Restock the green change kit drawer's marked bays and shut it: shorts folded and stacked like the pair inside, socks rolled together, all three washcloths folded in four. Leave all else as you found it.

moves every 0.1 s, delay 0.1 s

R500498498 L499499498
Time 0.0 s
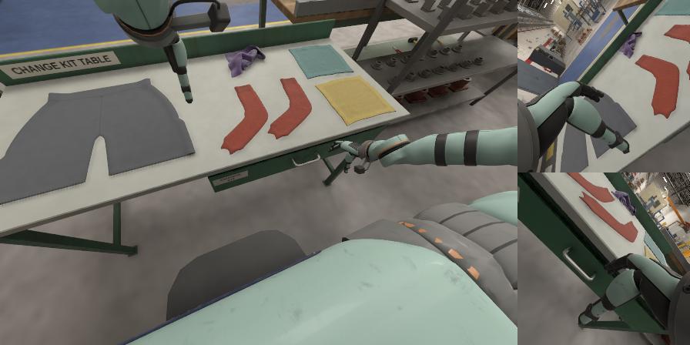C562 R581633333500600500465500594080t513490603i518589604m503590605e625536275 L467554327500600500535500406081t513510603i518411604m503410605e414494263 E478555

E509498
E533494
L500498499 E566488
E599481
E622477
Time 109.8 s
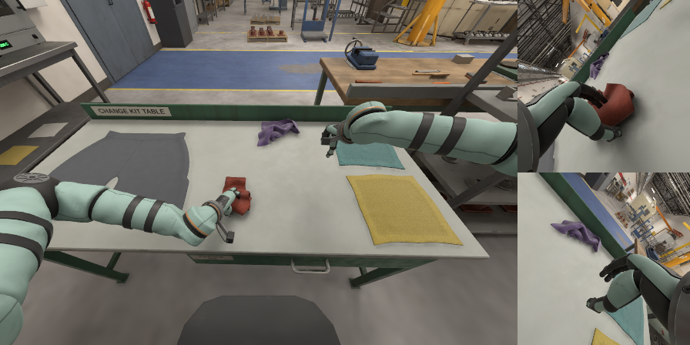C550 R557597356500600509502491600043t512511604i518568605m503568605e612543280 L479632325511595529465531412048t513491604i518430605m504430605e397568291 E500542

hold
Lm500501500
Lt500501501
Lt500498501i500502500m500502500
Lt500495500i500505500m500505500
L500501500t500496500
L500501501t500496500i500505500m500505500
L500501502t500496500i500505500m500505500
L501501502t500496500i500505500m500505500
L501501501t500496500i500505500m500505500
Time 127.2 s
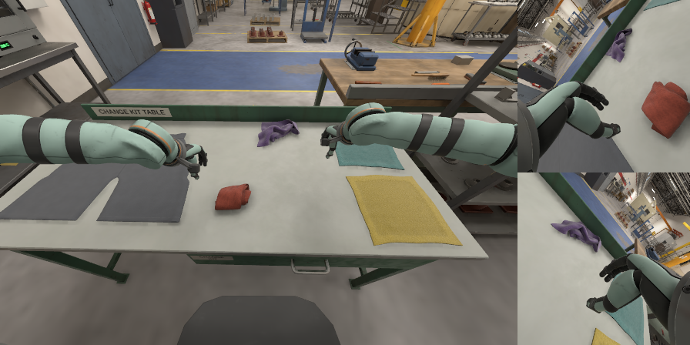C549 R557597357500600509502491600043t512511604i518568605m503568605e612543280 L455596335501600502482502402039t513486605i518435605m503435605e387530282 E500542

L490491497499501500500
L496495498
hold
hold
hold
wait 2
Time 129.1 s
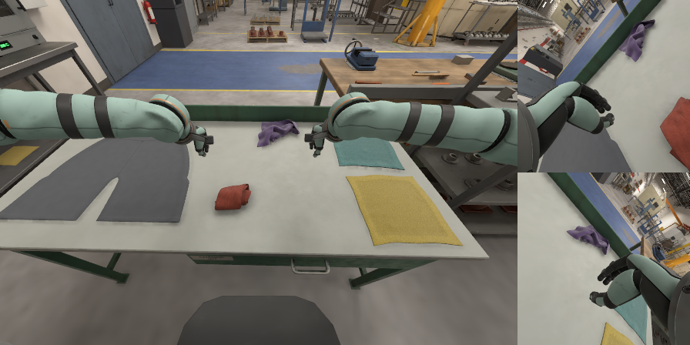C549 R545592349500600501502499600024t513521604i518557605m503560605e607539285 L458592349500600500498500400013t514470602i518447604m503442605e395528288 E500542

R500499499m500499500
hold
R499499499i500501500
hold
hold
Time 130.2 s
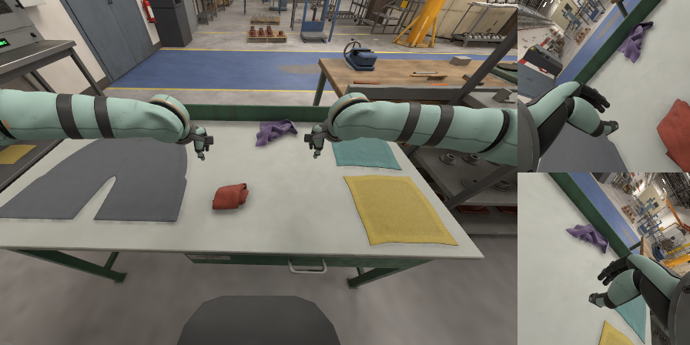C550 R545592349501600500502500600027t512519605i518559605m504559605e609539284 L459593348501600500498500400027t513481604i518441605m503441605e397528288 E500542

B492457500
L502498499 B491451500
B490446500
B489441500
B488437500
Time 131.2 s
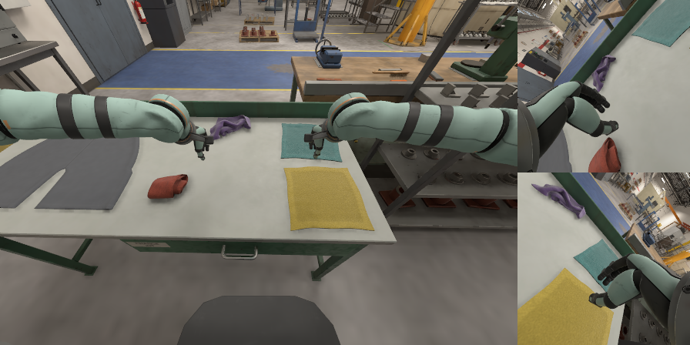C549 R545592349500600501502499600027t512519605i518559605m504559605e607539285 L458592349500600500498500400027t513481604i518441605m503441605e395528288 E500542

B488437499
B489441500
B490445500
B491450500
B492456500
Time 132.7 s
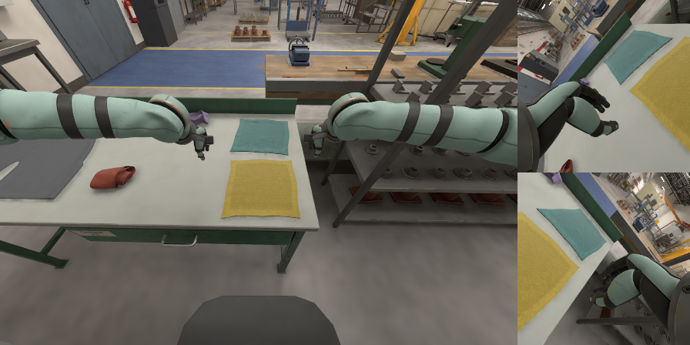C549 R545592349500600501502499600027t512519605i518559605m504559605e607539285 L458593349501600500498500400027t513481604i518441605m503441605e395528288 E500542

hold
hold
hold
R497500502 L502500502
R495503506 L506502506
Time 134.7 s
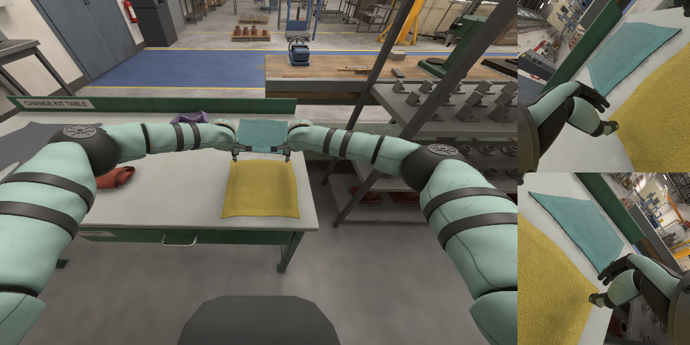C549 R529624375501600499502501600027t512519605i518559605m504559605e580562299 L478624376500600499498499400027t513481604i518441605m503441605e425553305 E500542

R500521501 L500523501
R500515500 L500516500
R500509499 L500509499
hold
Rm500501501 L500503499
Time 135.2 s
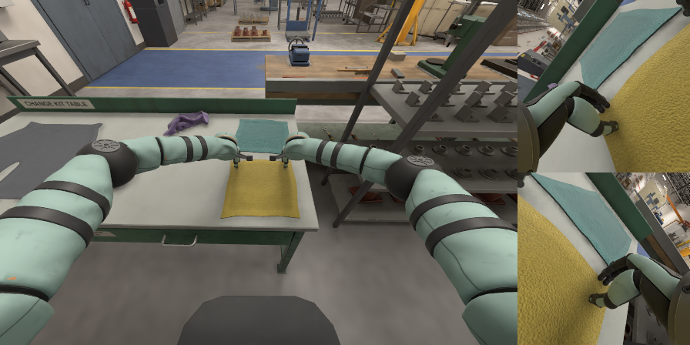C549 R529634376500600500502500600026t512519605i518559605m503558605e576568300 L478635377501600500498500400027t513481604i518441605m503441605e429560305 E500542

Rt501500500
hold
R500504499t501504500i500498500m500498501 L500503499t500498500i500502500m500502500
Rt501505500i500495500m500496500 Lt500495500i500505500m500504500
R500504498m500495500 L500503498
R501504497t500505500i500495500m500495500 L500503497i500505500m500504500
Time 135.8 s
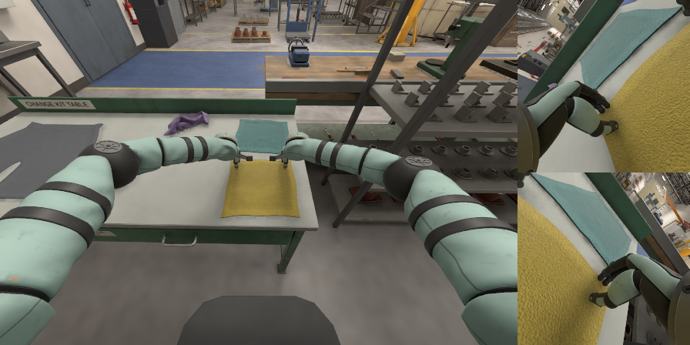C549 R529635377500600500502500600023t512521605i518557605m504557605e576569301 L478635378500600500498500400024t512479604i518443605m504443605e429561306 E500542

R501504496t500505500i500495500m500496500e502499500 L499503496t500496500i500505500m500504500
R501504495t500505500i500495500m500495500e502499500 L499503496t500496500i500505500m500504501
R501504495t500506500i500494500m500495500 L499503496t500496500i500506500m500504501
R500504495t500506500i500499500m500495500 L500503495t500496500i500506499m500504500
R500504495t500506499i500499499m500495500 L500503495t500495500i500507499m500505500
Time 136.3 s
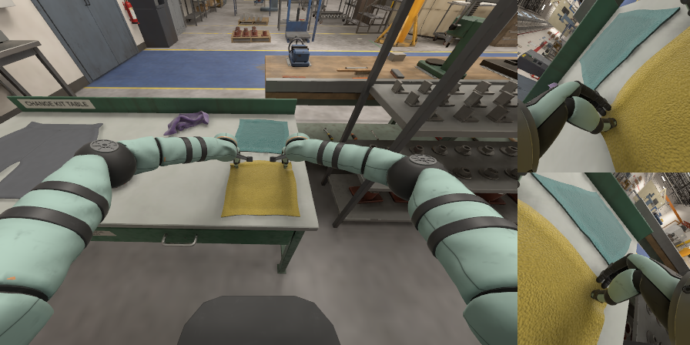C549 R529634375500600501502499600012t512527605i518553606m504551605e578567300 L478634377501600501498501400014t513475605i518448606m504449605e428560306 E500542

R501504496t501507499m500495500 L499503495t500495500i500502499m500505500
R501504496m500495500 L499503495t500498500m500505500
R501504496t501505500m500494500 Lt500499499m500506499
R501504497t501505500m500500499 L499503497m500505500
Rt500506500 L499503498t499501500m500505500
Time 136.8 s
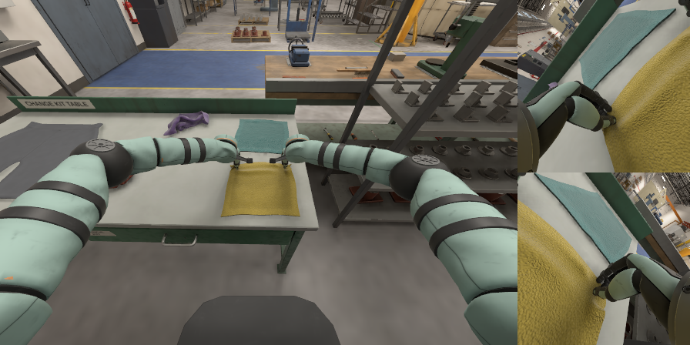C549 R529634374500600501502499600004t512532605i518552605m504546606e579567300 L478634375501600500498500400006t514471605i518451605m504455605e427560306 E500542

R501504498m500498499 Lt499500500m499500500
Rt502516493i499491497m500492497 Lt500486495i500508497m500503497
Rt504529484i499482493m501487495 Lt503472487i499517492m501508495
Rt506537474i499476488m501484492 Lt504464479i498522488m501512493
Rt505529479i499480490
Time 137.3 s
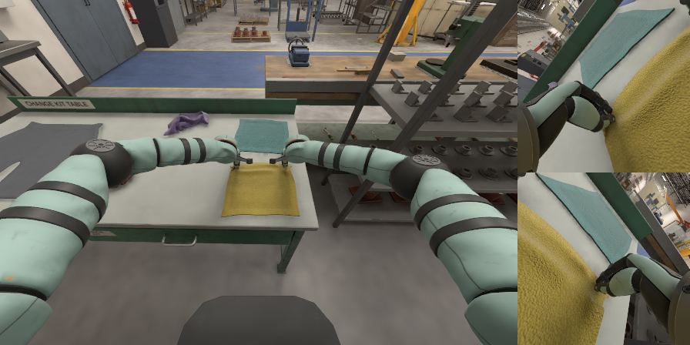C549 R529635373500600500502500600000t513543603i517548604m504543604e579567300 L478635374501600500498500400000t514468603i518456603m504457604e426560306 E500542

Lt504467480
Rt505525482 Lm500513493
Li498516491
Rt506523483i498484491m501491495 Lt503469481i498515491
Rt504511492i499492496m500499499 Lt501479489i499506496m500505496
Rt501486502i499507501m500510501 Lt499501499i501489502m499489500
Rt501468505i500519503m499525503 Lt498520502i500477503m499478501
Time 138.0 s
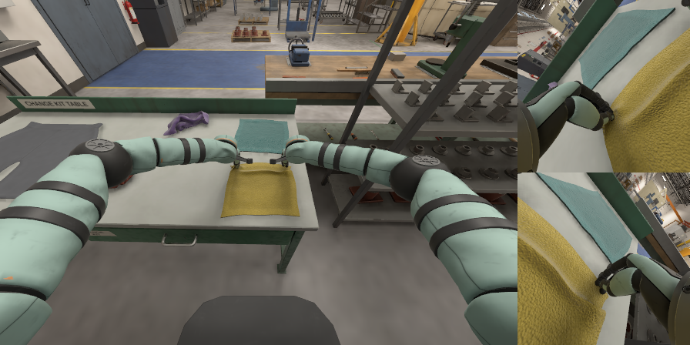C549 R529635373500600500502500600000t512548600i519545603m503539603e579568300 L478635374501600500498500400000t515466603i518460602m504457605e426560305 E500542

Rt501468505i500521502m500523502 Lt498525502i500476503m500479501
Rt500474504i499521502m501522502 Lt498526502i499477502m500480501
Rt500481501i499518501m501519501 Lt499520500i499482500m501486500
Rt500482500i499515500m501516500 Lt499518500i499485500m500488500
R501503500t500484500i499512500 Lt499516500m500493501
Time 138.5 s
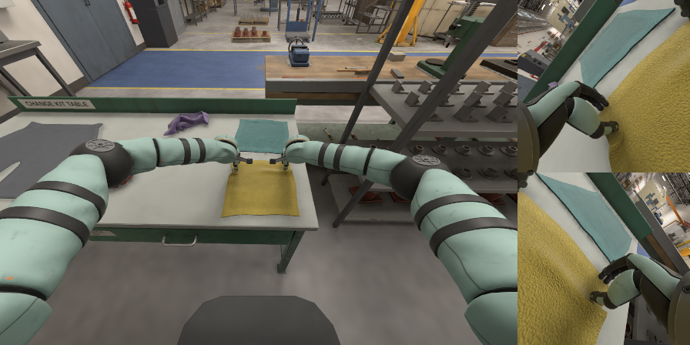C549 R529635373500600500502500600030t513521604i518563605m504564604e579567300 L478635375501600500498500400036t513483604i517436605m504434604e426560306 E500542

Rt500485500i499511500m500505500 Lt500504500i500497500m500499500
Rt499493501i500506501m500501501 Lt501481499i501514500m500507500
Rt500508500i500495500m499495501 Lt501498501i501503501m500502501
Rt502523495i500485498m500490500 Lt501495501i501506501m500504501
Rt503535488i500476494m500486498 Lt501491499i500506499m500504499
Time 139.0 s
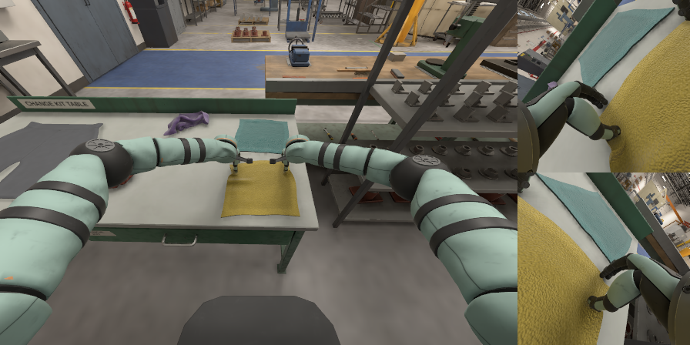C549 R529635374500600500502500600041t513516604i517566605m504574605e579567300 L478635374501600500498500400042t512487604i518433605m504431605e426560306 E500542

Rt503528490m500488498 Lt502477495i499517497m500509498
Rt501511497i500491498 Lt504466489i499522494m500512497
Rt500501501i500496500m500498500 Lt503476493i500515496
Rt499498502i500498501m500501501 L500500500t501494499i500505499m500506500
Rt499496502 L500499500t499503503i500501501
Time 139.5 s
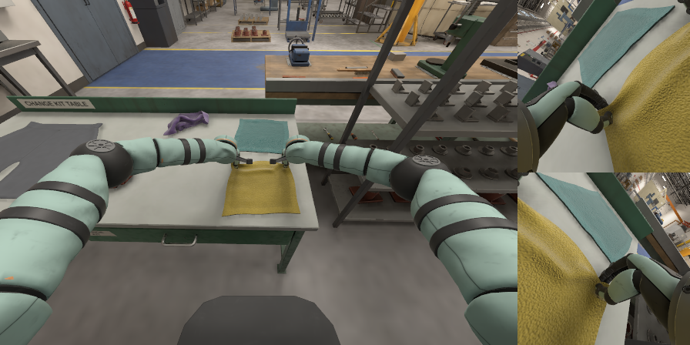C549 R529635373500600500502500600006t514537600i517552603m504559603e579567299 L478635374500600500498500400005t515464599i517449602m504442603e426560305 E500542

R501502500t499495502i501500500m500501501 L500499501t499506503i500500501m500501501
Rt499495503i501501501 Lt499506503i500500501
R500502500t499495502m500501501 L500500500t499506503m500501501
R500502500t499494502i500503501 L500500500t499506503i500499501m500500501
R500502500 Lt499506502
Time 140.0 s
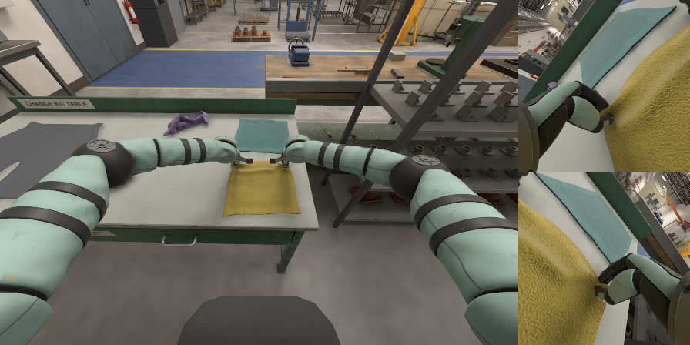C549 R529635374500600500502500600009t514533602i518551604m504560605e578567300 L478635375500600500498500400008t514467602i517448604m504445604e427560305 E500542

Ri500503501 L500501500
R501502500 L500501501m500501500
R501502500t499495502 Lt499514502i500493500m500496500
R500502500i500503501 Lt499522502i500488501m500490501
R500502501 L500502500t499525501i500488500
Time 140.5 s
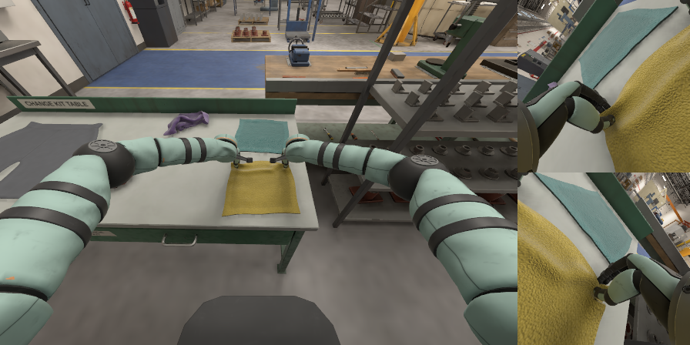C549 R529635374500600500502500600012t513531603i517551604m504561605e578568300 L478635376500600500498500400013t513471603i517446605m504444605e427560306 E500542

L500502500t499522500i500493500m500493500
Ri500504501 Lt500517499
L500502500
Lt500505500
Lt500501500
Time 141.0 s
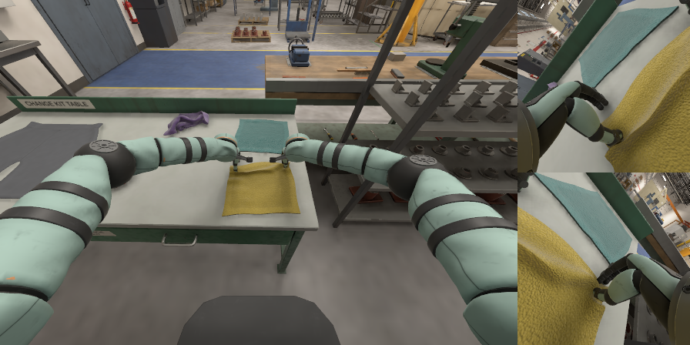C549 R529635375500600500502500600013t513530603i517551604m504561605e578568300 L478635376500600500498500400049t512496603i517435605m504434605e428560306 E500542

Lt500498501
Lt501496501
Lt501494501
Rt500496501 Lt501492501
Lt501491501
Lt501490500
Lt501490500
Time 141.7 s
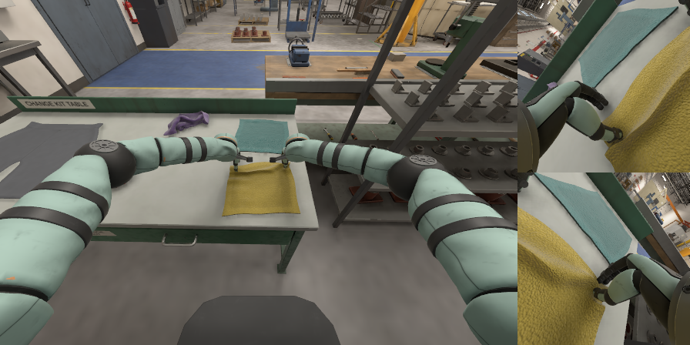C549 R529635375500600500502500600013t513530603i517552604m504561605e578568300 L478635376500600499498499400046t512493605i517435605m504434605e428560306 E500542

Lt501491500
Lt501492500
hold
hold
hold
R501499499500500500500 L500499499t500498500i500499500
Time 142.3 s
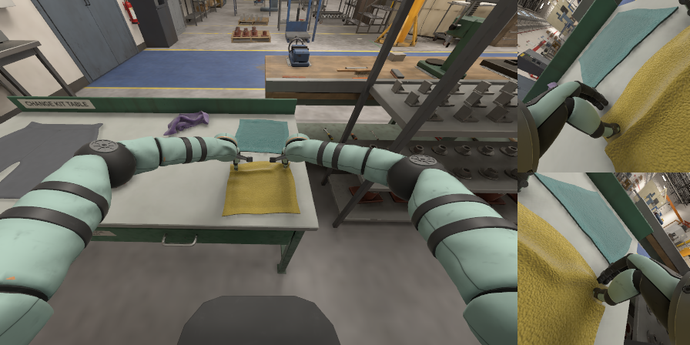C549 R529635375500600500502500600014t513530603i517552604m504561605e578568300 L478635376500600499498499400038t513485605i517435605m504434605e428560306 E500542

R501494499501500500500t500494501i500505501m500499500 L500494499502500500500t500501500i500498500m500498500
R500487498502500500500t499487501i500510501m500503500 L500486498t500503500i500497500m500497500
R500480496502500500500t500492501i500505501m500498500 L500480496503500500500i500499500m500499500
R500481495502500500500t500490500i500508500m500503500 L499482495t500506500i500497500m500498500
R500487496t500489500i500510500m500508500 L499487496e500492501
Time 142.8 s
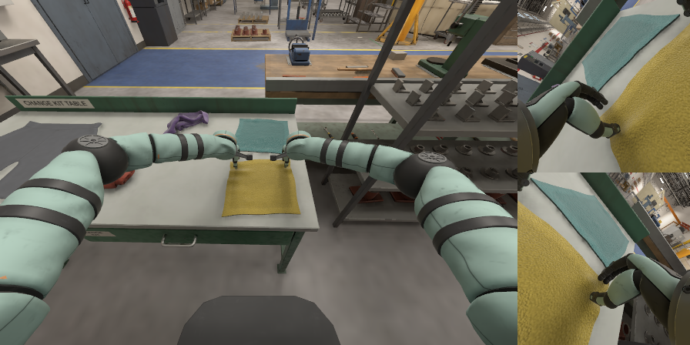C550 R529630373500600502502498600028t513520604i517560605m504562605e580565298 L478630374500600502498502400041t513486605i517432605m504432605e425557304 E500542

R500493498t500490500 L500493498
hold
R500499499m500502500
hold
L500499498
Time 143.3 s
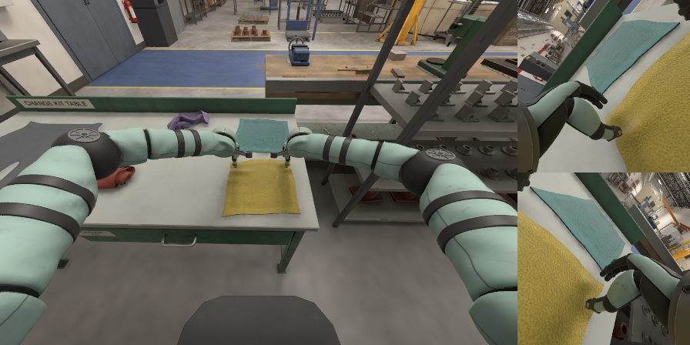C550 R529627373500600503502497600047t513510605i517569605m504570605e582563299 L478627374500600503498503400047t513491605i517430605m504431605e424554305 E500542

R500500498 L500500497
R500503498 L500503497
R499508498 L501508497
R498512498 L501512496
R498513497 L500513495
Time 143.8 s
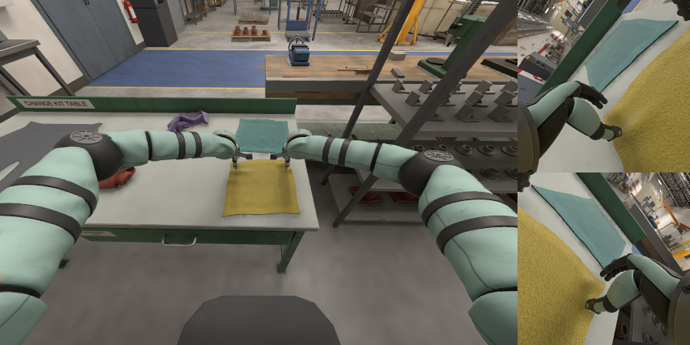C549 R529629373500600503502497600048t513509605i517569605m504570605e581565299 L478629374501600503498503400047t513491605i517430605m504431605e424555305 E500542

R499512497 L500512495
R500508497 L500508496
R500505497 L501504496
L501503497
hold
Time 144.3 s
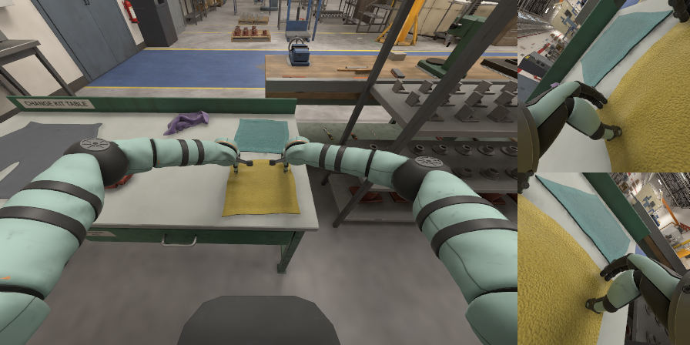C549 R529634373500600503502497600047t513510604i517570605m504570605e580568299 L478634372501600503498503400047t513490604i517430605m504431605e425559305 E500542

Rt500498500i501500500 Lt500502500
L500502499501500500500t500503500
Rt500497500
Lt501503500
Rt500502500i500497500m500497500 Lt501498500i500503500m500502500
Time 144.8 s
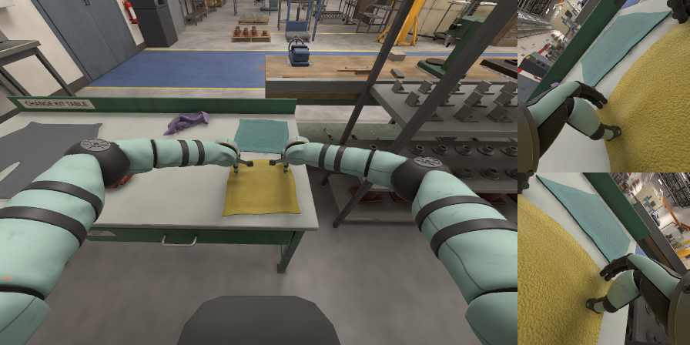C549 R529634373500600503502497600047t513510604i518570605m504570605e580568299 L478634373501600503498503400047t512489604i517430605m504431605e425559305 E500542

Rt500505500i500495500m500495500 Lt500495500i500505500m500505500
hold
Ri500495500m500495500 L500502500i500505500m500505500
Rt500504500i500495500m500495500 Lt500496500i500505500m500505500
Rt500504500i500495500m500495500 Lm500505500
Ri500495500m500495500 Lt501496500i500504500m500505500
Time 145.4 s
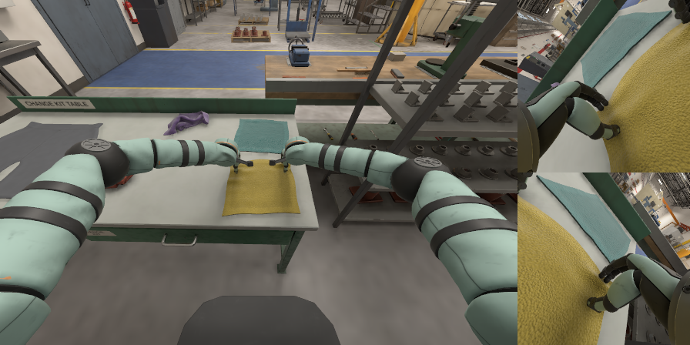C549 R528634373500600503502497600038t512513604i518564605m504564605e580568299 L478634373501600503498503400037t512487604i517436605m504437605e425559306 E500542

Rt501504500i500495500m500495500 Li500504500m500504500
Rt501504500i500495500m500495500 Lt501496500i500504500m500504500
Rt501504500i500495500m500496500 Lt501496500i500504500m500504500
Rt500504500i500495500m500496500 Lt501496500i500504500m500504500
Rt500505500i500495500m500496500 Li500505500m500504500
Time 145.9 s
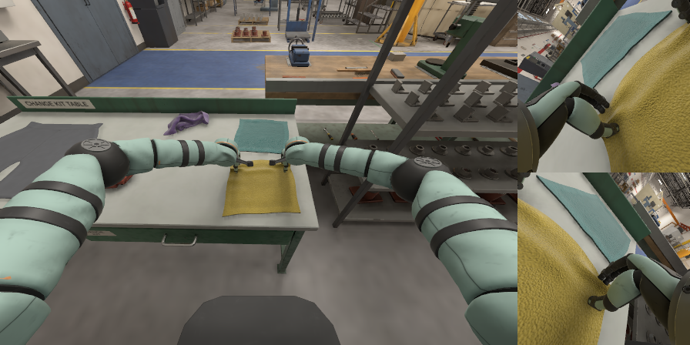C549 R528634373500600503502497600028t512515604i518556605m504556605e580568299 L478634373501600503498503400029t512484604i517442605m504443605e425559306 E500542

Ri500495500m500496500 Lt500496500i500505500m500504500
Rt501505500i500495500m500496500 Li500505500m500504500
Rt501505500i500494500m500496500 Lt500496500i500505500m500504500
Ri500494499m500496500 Lt500496501i500505500m500504501
Rt500505500i500494499m500496500 Li500506500m500504501
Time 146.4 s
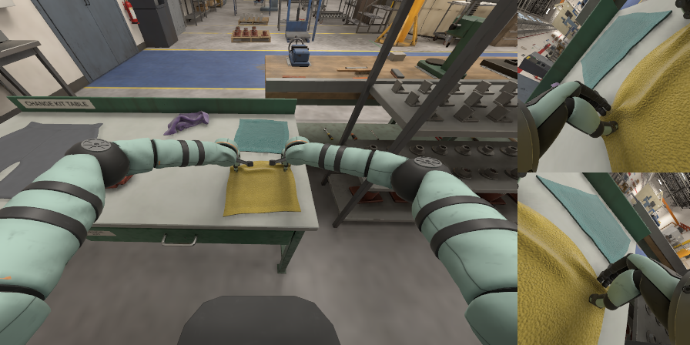C549 R528634373500600503502497600019t512519604i518550606m504551605e580568299 L478634373501600504498504400019t512481604i517448605m504449605e425559305 E500542

Rt500506500i500494500m500495500 Lt501495500i500506500m500505500
Rt500502500m500495500 Lt501493500i500506500m500506500
Ri499493499m500495500 Lt501492499i500507499m500506499
Ri499492498m500494500 Lt500493500i500507499m500506500
Rm500494500 Lt501498499i500507498m500506499
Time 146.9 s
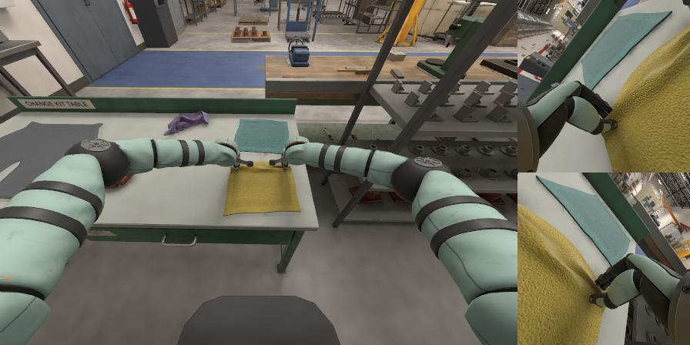C549 R528634373500600503502497600013t511519605i518544606m504546606e580568299 L479634373501600504498504400009t512477605i517455606m504456606e425559306 E500542

Rm500494500 Lt501496499i500502499m500502499
Rt502511498i500496498m500498498 Lt502481494i499511495m500505496
R500503499t504527492i498487494m500495496 Lt504467486i498519490m501509494
Rt506539483i497480487m501491493 Lt506458478i496524485m501513492
Rt507540480i496479486m501489493 Li496522486m502512493
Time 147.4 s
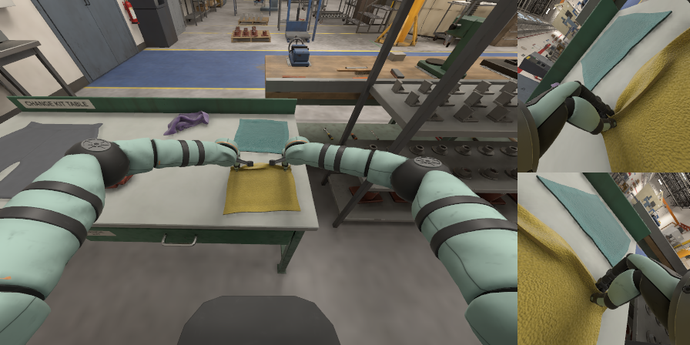C549 R528634373500600503502497600003t511522604i517536603m504540604e580568299 L479634373501600504498504400001t512475604i519462604m503460604e425559305 E500542

Rt507539480i496479485m501488493 Li496523485
Rt507539480i496478485m502487493 Li496524484m502513493
Lt507461478i496525484
Rt507539479m501486492 Lt507460478m502514492
Rt507540479
hold
Li495526483
Rm501485491 Lm502514492
Lt506460477
hold
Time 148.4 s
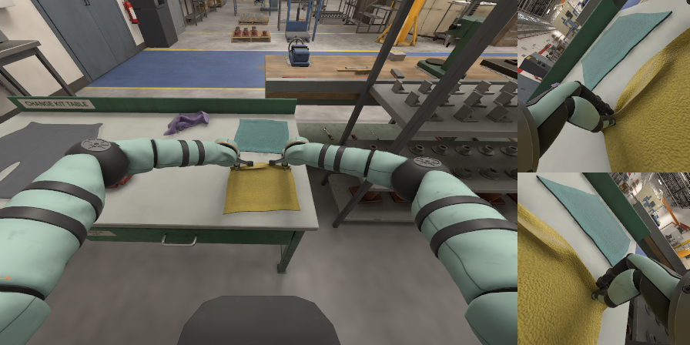C549 R528634373500600503502497600001t511525604i518537604m504539605e580568299 L479634373500600504498504400000t512472605i518460605m503461605e425559305 E500542

Lm502514492
hold
hold
hold
Lm502514491
hold
hold
hold
hold
hold
Lt506459477
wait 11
Lt507459476
hold
R500500499501500500500 L499501499
R500497499502500500500e501496500 L499497498501500500500
R500491497503500500500 L500491497503500500500
R500485495504500500500 L499486495504500500500
R500481492505500500500 L499482493505500500500
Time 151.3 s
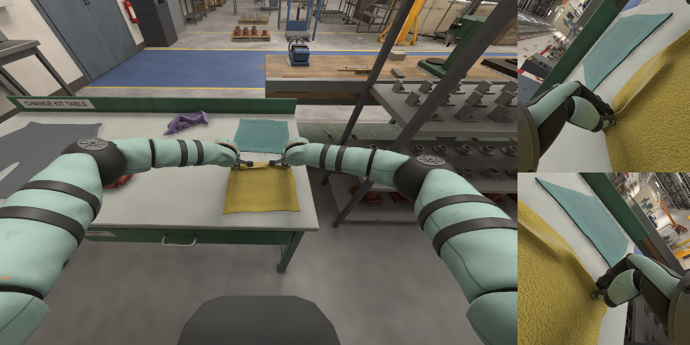C550 R528633372500600506502494600001t511525604i518537604m504540606e581567298 L479633372500600506498506400000t512473605i518460605m503461605e424558304 E500542

R500481490506500500500 L500481491506500500500
R500483490506500500500 L500484490506500500500
R500487489506500500500 L500487489506500500500e494493499
R500489485507499500500 L500489486506500500500
R500490482507500500500 L500489483507500500500
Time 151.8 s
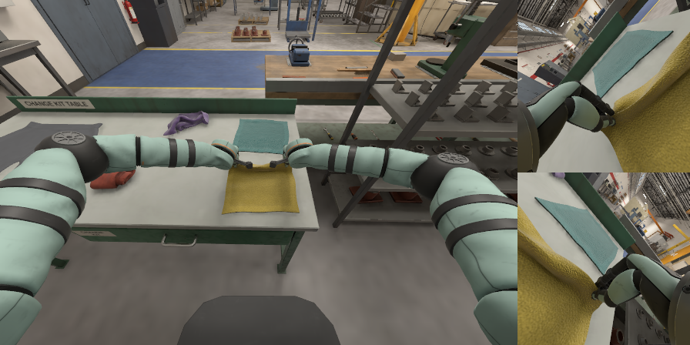C549 R528624368501599517502483599001t511525604i518538604m504540606e587564297 L478624368501599517498517401000t512472605i518460605m503461605e418554304 E500542

R500490480507500500500 L500490480508500500500
R500491478507500500500 L499492479508500500500
R500494478507500500500e508504495 L500494479507500500500
R500497479507500500500e507505495 L500496479507499500500
R500499480507500500500 L500499480507500500500
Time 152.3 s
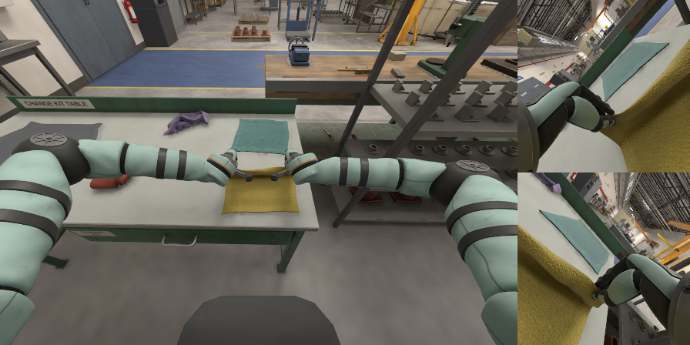C549 R528620358501595530502470595001t511526604i518538604m504540606e594565293 L478620358501595531498531405000t512472605i518460605m503461605e412554301 E500542

R500501481507500500500 L500501482507500500500
R499503481508500500500 L500504482507500501500e499512498
R500506481508500500500 L500506482508500501500e500513498
R500509482507500500500 L500508482508500500500e500517497
R499510482507500500500 L500510482507500500500e500520496
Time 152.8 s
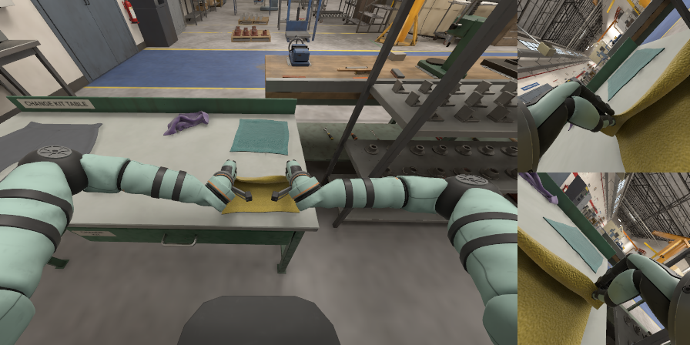C549 R528621348501590544502456590001t511526604i518538604m504540606e597572289 L478621349501590544498544410000t512473605i518460605m503461605e410560300 E500542

R499510483507500500500 L500510484506500500500e501519496
R500509486506500500500 L500509486506500500500e501517497
R500507491504500500500 L500507490504500500500
R500504494 L500504494502500500500
R500501497501500499500
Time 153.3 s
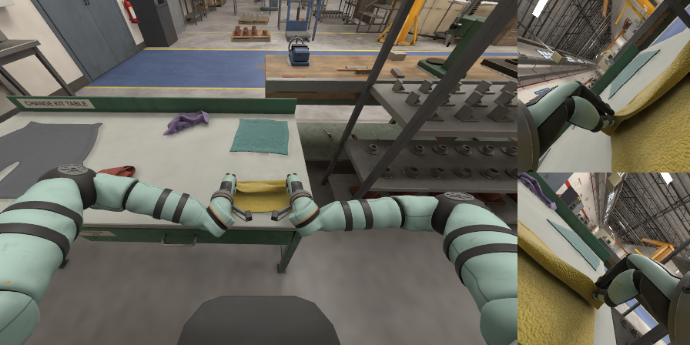C549 R528626341501584554502446584001t511526604i518538604m504540606e598580285 L478626341501584554498554416000t511473605i518461605m503461605e409569298 E500542

hold
L500499499
hold
R500499499 L500500499
R500502498501500500500 L500502498501500500500
R500505498502500500500 L500505498502500500500
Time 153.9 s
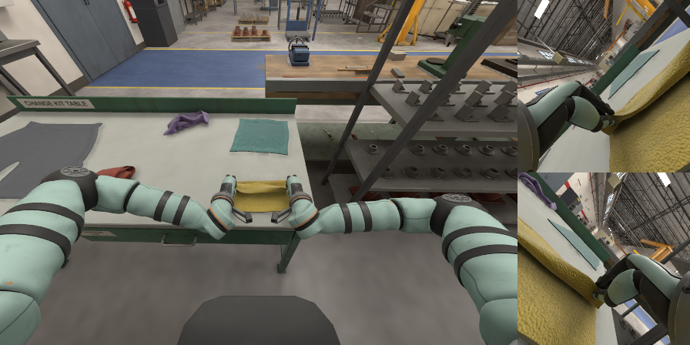C549 R528627340502584554502446584001t511526604i518538604m504540606e598581285 L478627341501584554498554416000t511473605i518461605m503461605e410570298 E500542

R500506498503500500500 L500506499503500500500
R500505498 L499505499
R500503499 L500503498501500500500
hold
hold
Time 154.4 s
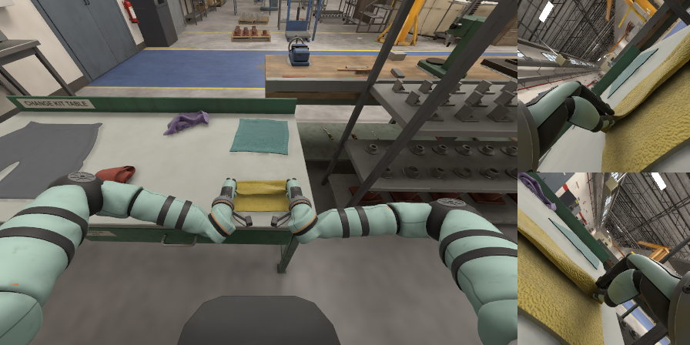C549 R528630340502582557502443582000t511526604i518538604m504540606e597584284 L478630341501582557498557418000t511473605i518461605m503461605e410574297 E500542

hold
R500498499501500500500
Lt507459477
R500499499t506535483i497480488m501488492 Lt506463481i496521487m501511493
Rt503520494i499496497m500500497 Lt503480492i499506496m500499497
Rt502502499i500513501m500513500 Lt502499499i500488501m500485501
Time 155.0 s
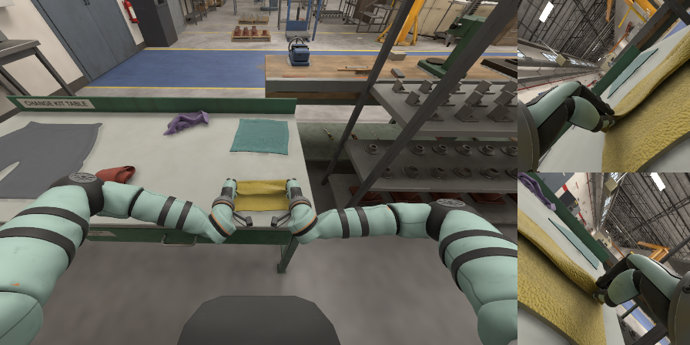C549 R528630340502582557502443582001t511526604i518538604m504540606e597584284 L478630341501582557498557418000t511473605i518461605m503461605e410574297 E500542

Rt502496501i500517502m500515500 Lt501505499i500483501m500487500
Rt502493501i500517500m500514500 Lt501508500i498483500m500485500
Lm500492500
Rt500497500i500503500m500503500 Lt500503501i499497500m500496500
Rm500499500 Li500501500
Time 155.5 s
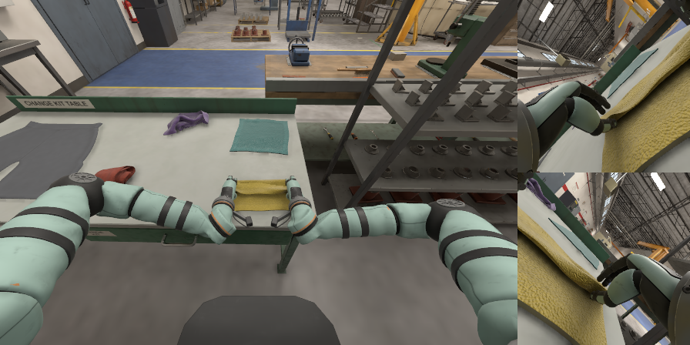C549 R528630340502582557502443582022t513522605i518557605m503557605e597584284 L478630341501582557498557418022t513478604i518442605m503443605e410574297 E500542

Ri500498500 Lt500499500m500501500
hold
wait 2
R500498497e499496502 L499498497
R500498495 L499498495
R500498491 L500498491
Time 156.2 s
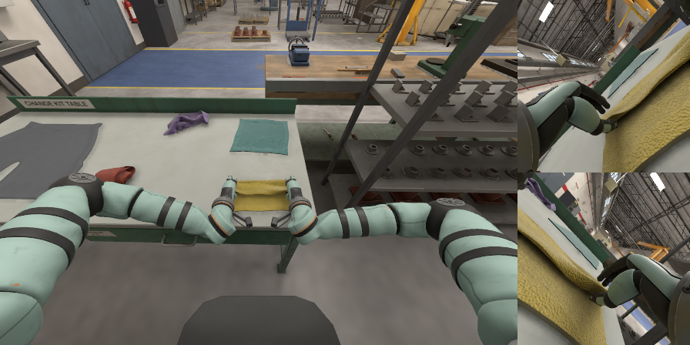C549 R528630339502582558501442582022t513522604i518556605m503556605e597584284 L478630340501582557498557418022t513478605i518443605m503443605e410574297 E500542

R499498486 L500498487
R500497484 L500497485
R500496484 L500496484
R500495485 L500495484
R500495486500500500500i500501500m500501500 L500494486t500501500m500499500e494511492
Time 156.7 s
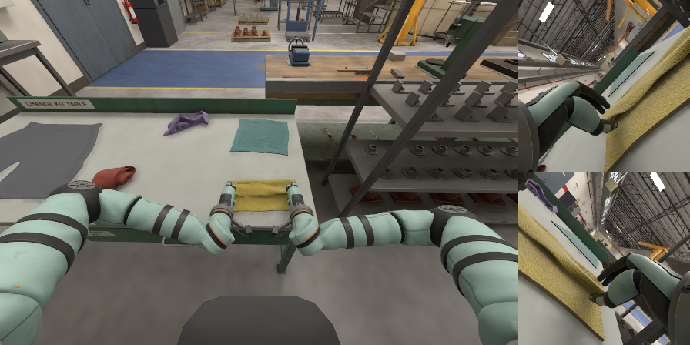C549 R528629332502582557501443582022t513522604i518556605m503556605e598586282 L478629333501582557498557418022t513478605i518443605m503443605e408577295 E500542

R500494487499500500500 L499494488e495509493
R500493489498500500500t500498500i500502500m500502500 L499493489499500500500t500502500i500499500m500498500
R501491490498500500500e503496500 L499491489498500500500
R502489490497500500500t500498500i500502500m500502500e504495501 L498488490497500500500t500502500i500498500m500498500
R503486491497500500500e505495500 L497486491497500500500i500498500
